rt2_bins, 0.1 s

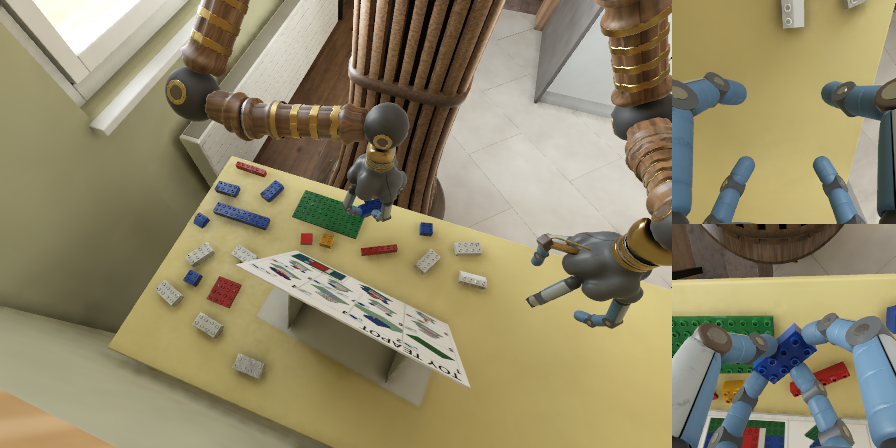R 359 31 774, 1 0 -100, 72 69 1, 25, tips 0 -23 176, 38 0 179, 0 22 176, -38 0 179. L 450 461 844, 0 0 -100, -70 -71 0, 106, tips 0 63 179, 63 0 179, 0 -63 179, -63 0 179. Base. Camera 785 94 1493, -43 -16 -89, -35 94 0

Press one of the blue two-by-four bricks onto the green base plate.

0 128 121 126 128 128 114 242 128 128 128 128 128 128 128 128 128 128 128 128 128 128 128 128 128 128 117 128 128 128 128 128 128 128 128 128 128 128 128 128 128 128
